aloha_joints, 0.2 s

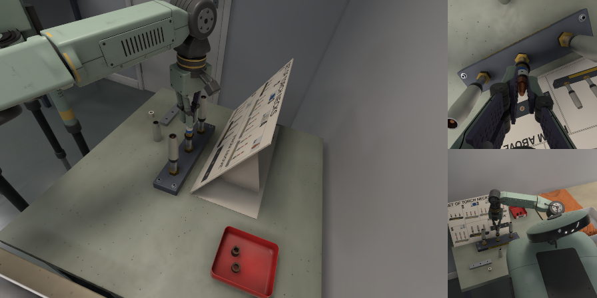R joints 32 113 -75 104 -64 97 93, 630 198 152, 0 0 -100, 26 96 0, 10. Torso joints 618. Base. Camera 899 -192 526, -26 65 -71, 86 49 14
[0.552, 1.976, -1.313, 1.824, -1.112, 1.697, 1.620, 0.09, 0.618, 0.000, 0.000, 0.000]

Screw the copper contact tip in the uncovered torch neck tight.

[0.557, 1.986, -1.318, 1.827, -1.105, 1.689, 2.114, 0.00, 0.618, 0.000, 0.000, 0.000]
